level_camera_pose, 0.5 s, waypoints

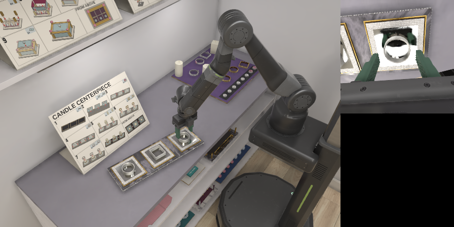R 61 1039 979, 0 100 0, 80 0 60, 66. Base. Camera 1107, 0 68 73, 100 1 0
R515760495500600500580500560066 B500500500

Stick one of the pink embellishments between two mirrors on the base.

R538755524500600500591500540031
